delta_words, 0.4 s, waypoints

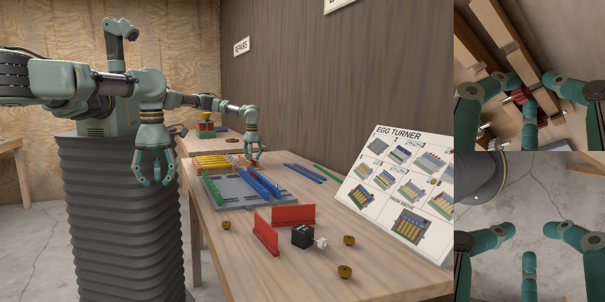R -191 222 709, 0 100 -1, 15 -1 -99, 37, tips 0 -26 146, 23 13 147, -23 13 147. L 126 352 1455, 0 100 0, 97 0 23, 27, tips 0 25 147, 17 -9 146, -18 -9 147. Base. Camera 387, 0 21 98, 100 2 0

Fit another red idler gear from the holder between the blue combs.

R close 1i500500500m500500500 L right 3 up 35 near 18 close 15t500501500i491502496m509502497
